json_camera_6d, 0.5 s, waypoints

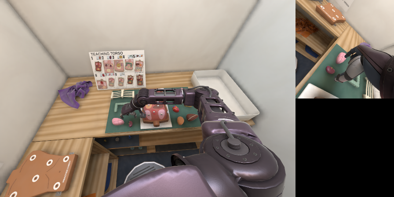R -113 112 622, 0 61 79, -100 3 -2, 43, tips 13 1 105, 13 77 105, 5 37 63, -8 34 56, -17 33 50. Base. Camera 676, 0 -61 -79
{"arm": {"position": [-0.113, 0.112, 0.622], "rotation": [0.037, 0.792, -0.609, -0.999, 0.031, -0.021], "gripper": 0.043, "thumb": [0.013, 0.001, 0.105], "index": [0.013, 0.077, 0.105], "middle": [0.005, 0.037, 0.063], "ring": [-0.008, 0.034, 0.056], "little": [-0.017, 0.033, 0.050]}, "base": [0.000, 0.000, 0.000]}

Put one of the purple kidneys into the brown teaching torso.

{"arm": {"position": [-0.112, 0.144, 0.664], "rotation": [0.036, 0.792, -0.610, -0.999, 0.030, -0.020], "gripper": 0.019, "thumb": [0.013, 0.013, 0.105], "index": [0.013, 0.063, 0.105], "middle": [0.005, 0.037, 0.062], "ring": [-0.008, 0.034, 0.055], "little": [-0.018, 0.032, 0.050]}, "base": [0.000, -0.001, 0.001]}
